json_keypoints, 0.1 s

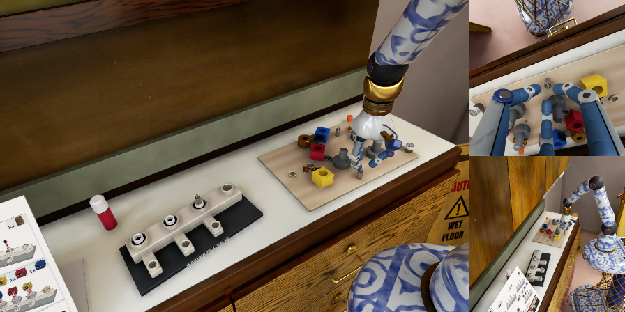R 322 -263 70, 0 0 -100, 97 25 0, 24, tips 0 -20 146, 17 10 147, -18 10 146. Base. Camera 198 358 562, 53 -58 -62, -78 -61 -9
{"arm": {"points": [321.2, -263.1, 189.6, 300.3, -269.0, 69.5, 343.1, -257.9, 69.7], "thumb": [0.0, -19.9, 146.4], "index": [17.4, 10.2, 146.9], "middle": [-17.6, 9.9, 146.5]}, "base": [0.0, 0.0, 0.000]}

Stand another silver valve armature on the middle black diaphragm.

{"arm": {"points": [322.3, -261.4, 179.4, 301.5, -267.3, 59.3, 344.1, -256.2, 59.5], "index": [17.1, 10.1, 146.8], "middle": [-17.2, 10.4, 146.5]}, "base": [-0.1, 0.1, 0.000]}
